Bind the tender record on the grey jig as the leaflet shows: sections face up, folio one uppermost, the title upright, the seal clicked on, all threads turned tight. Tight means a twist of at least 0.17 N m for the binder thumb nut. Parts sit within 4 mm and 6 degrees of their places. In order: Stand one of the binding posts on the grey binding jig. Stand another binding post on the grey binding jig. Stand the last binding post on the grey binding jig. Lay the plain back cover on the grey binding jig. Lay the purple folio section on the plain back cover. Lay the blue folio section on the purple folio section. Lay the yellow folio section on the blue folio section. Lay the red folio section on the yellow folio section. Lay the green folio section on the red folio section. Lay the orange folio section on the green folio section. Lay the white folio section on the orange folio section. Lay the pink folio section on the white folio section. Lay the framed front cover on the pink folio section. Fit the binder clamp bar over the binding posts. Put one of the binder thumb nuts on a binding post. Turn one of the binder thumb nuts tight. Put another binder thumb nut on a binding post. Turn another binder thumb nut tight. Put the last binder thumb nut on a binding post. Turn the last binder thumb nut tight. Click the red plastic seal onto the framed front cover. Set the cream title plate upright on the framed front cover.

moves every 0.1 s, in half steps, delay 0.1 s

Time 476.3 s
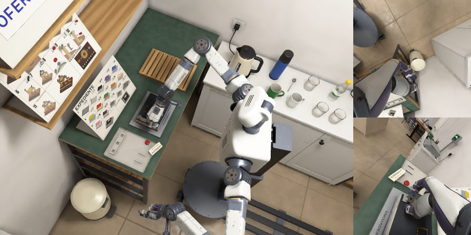C562 R504897444496600499453498412032t515524624i524570625m506571625r490540566l478539560e564807517 L491880311407531519469405504010t515466624i524441625m507440625r490460566l479461559e581811254

R498500501500484500500e510534510
R500500500500484500500
R500502500500480500500e503532501
R500502500502456499500e502560499
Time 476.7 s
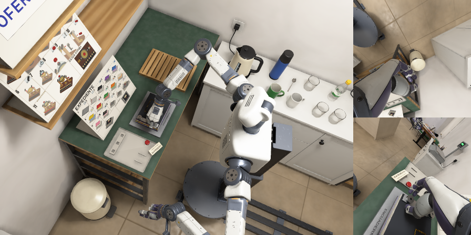C562 R504897444496600499463498407032t515524624i524570625m506571625r490540566l478539560e565812518 L491880311407531519469405504010t515466624i524441625m507440625r490460566l479461559e581810254

R498500501502428499500
R497500504500410500500
R497500499500394500500
R496500497500386500500e424514428
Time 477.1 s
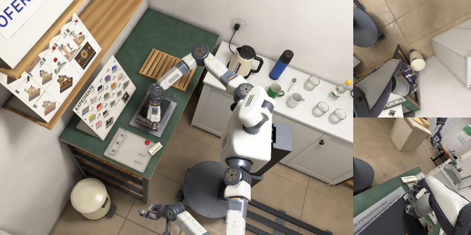C562 R504897445497600498510499400032t515524624i524570625m506571625r490540566l478539560e562823515 L491880311407531519469405504010t515466624i524441625m507440625r490460566l479461559e581810254

R496500497502382499500
R496498497502382499500
R499500498502384499500e435486410
R499500498503388501500
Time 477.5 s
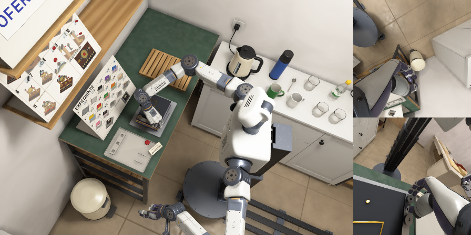C562 R504897444500600495588498452032t515524624i524570625m506571625r490540566l478539560e543825493 L491881311407531519469405504010t515466624i524441625m507440625r490460566l479461559e581810254

R497500499504398503500e458478432
R497502499504422500500
R498498501504458500500
hold
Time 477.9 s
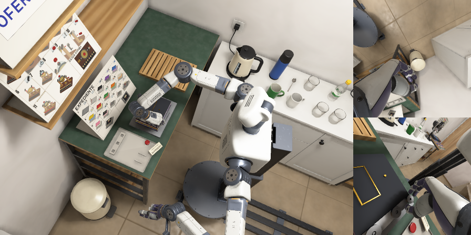C562 R504897444502600496599498512032t515524624i524570625m506571625r490540566l478539560e538822484 L491881311407531519469405504010t515466624i524441625m507440625r490460566l479461559e581810254

R499500503
hold
Rt500504500i500496500m501495500
R500502500
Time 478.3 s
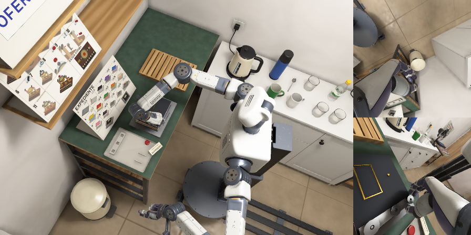C562 R504897444502600498598498518032t515524624i524570625m506571625r490540566l478539560e537822483 L491880311407531519469405504010t515466624i524441625m507440625r490460566l479461559e581810254

Ri500496500m500495500
Rt500503500i500496500m500496500
hold
Rt500503500
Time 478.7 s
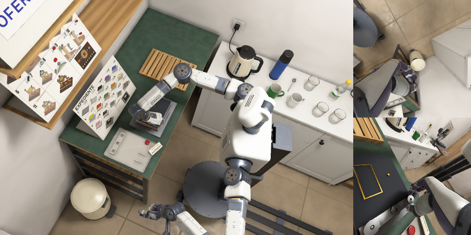C562 R504897444502600498598498518021t515528624i524564625m506564625r490540566l478539560e537822483 L491881311407531519469405504010t515466624i524441625m507440625r490460566l479461559e581810254

Rt501510498i499496499m499494498r500500499l501500499
Rt503525491i498489496m499487494r500500497l501500497
R500500500500502500500t503531486i498485494m499484492
R500502500500508500500t502525490i498488496m500486494r500500497l501500497
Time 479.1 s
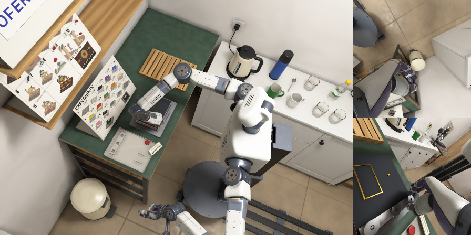C562 R504897444502600498598498518016t516532623i523562625m506563625r490540564l479539558e537822483 L491881311407531519469405504010t515466624i524441625m507440625r490460566l479461559e581810254

R500502500498526501500t501522492r500500497l501501497
R501502502498564501500t501519493i498490497m499488495e516506534
R501502502500596500500t501516495i499492498m499490496r500500497l500500498
R501502502500610500500t501512496i499494498m499492497l500500498
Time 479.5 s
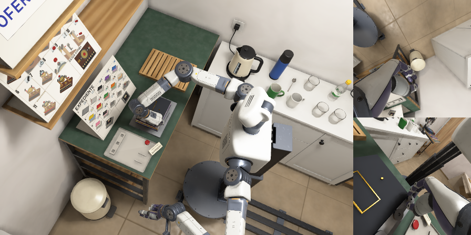C562 R504897444501600497599499484016t515532623i523561625m506563625r490540561l479540554e539823487 L491881311407531519469405504010t515466624i524441625m507440625r490460566l479461559e581810254

R501502502498612501500t500510498i499496499m500493498r500501497l500500498e557506583
R503502501498612501500t500508498i499497499m500494498l500501498
R503502501498614501500m500493498e570490583
R501502502498614501500t501508498m500494498r499501498l500501499
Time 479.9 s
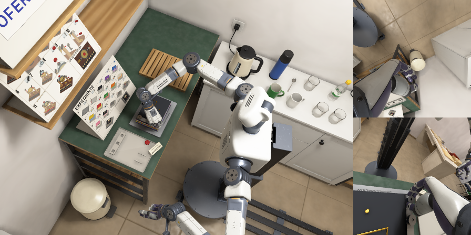C562 R504897444498600498545499411017t514530624i523561625m506563625r490541557l479540552e554824508 L491881311407531519470405504010t515466624i524441625m507440625r490460566l479461559e581810254

R501502502498608501500l500501499
R501502502498592501500e552472545
R501502502498580501500t502508498m500493497r500502499l500501500
R500504500498568501500e518454515
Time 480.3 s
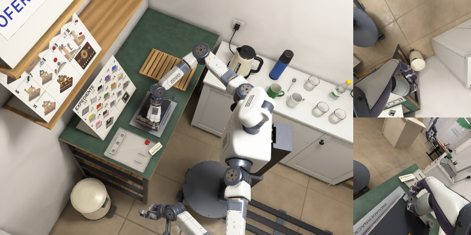C562 R504897444497600499475498403017t514531624i523562625m507564626r490542556l478541551e565818518 L491880311407531519470405504010t515466624i524441625m507440625r490460566l479461559e581810254

R500502500498552501500
R501502502500538500500t501510497i500496499m499492497e492446493
R501502502500534500500t501511497i499495499
R501502502500534500500t501511497e483450482
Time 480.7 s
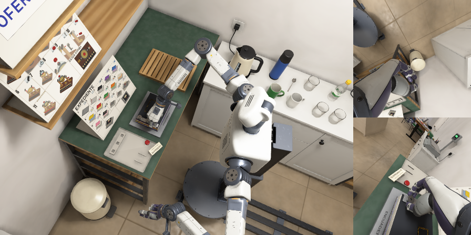C562 R504898444496600499447498415017t515531624i524562625m506563625r490543556l478542551e565810518 L491881311407531519469405504010t515466624i524441625m507440625r490460566l479461559e581810254

R503502501500534500500m500491497
R503502501502534499500
R503504501501544497500
R501504502500562500500t502510497i500496499m499492497
